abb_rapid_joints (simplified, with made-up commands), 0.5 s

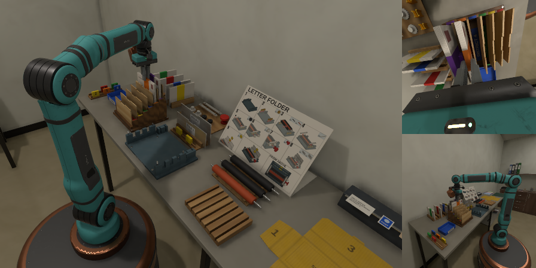R joints -29 -7 101 0 85 -56, 520 253 215, 0 0 -100, -100 8 0, 10. Camera -162 -809 802, 58 56 -59, 72 -69 6
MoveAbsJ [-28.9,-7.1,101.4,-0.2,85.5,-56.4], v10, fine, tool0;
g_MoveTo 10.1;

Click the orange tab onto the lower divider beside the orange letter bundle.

MoveAbsJ [-29.0,-7.1,100.4,-0.2,86.4,-56.4], v10, fine, tool0;
g_MoveTo 25.1;
